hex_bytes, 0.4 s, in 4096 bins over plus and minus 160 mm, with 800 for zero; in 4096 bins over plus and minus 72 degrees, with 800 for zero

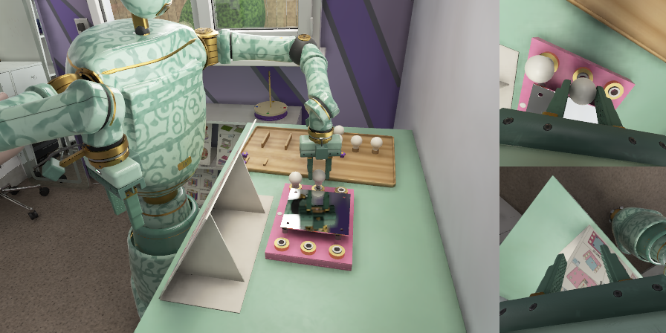R -250 418 515, 0 100 0, -72 0 69, 53. L 161 613 891, -1 100 -2, 100 0 -5, 38. Base. Camera 700, -4 54 84, 100 7 0

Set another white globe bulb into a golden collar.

800800800800800800843801803868802803856BE9800800800
